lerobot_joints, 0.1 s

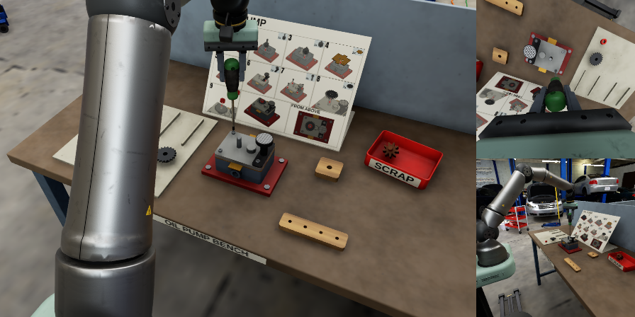R joints -17 37 -8 73 5 70 -17, 637 128 250, 0 0 -100, -44 90 0, 33. Torso joints 587. Camera -47 -217 741, 64 31 -70, 43 -90 -1
{"j1.pos": -17.0, "j2.pos": 37.0, "j3.pos": -8.1, "j4.pos": 72.7, "j5.pos": 5.3, "j6.pos": 70.4, "j7.pos": -17.4, "grip.pos": 30, "t1.pos": 587.0}

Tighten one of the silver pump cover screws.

{"j1.pos": -13.1, "j2.pos": 36.9, "j3.pos": -1.7, "j4.pos": 72.7, "j5.pos": 1.3, "j6.pos": 70.4, "j7.pos": -42.8, "grip.pos": 1, "t1.pos": 587.0}
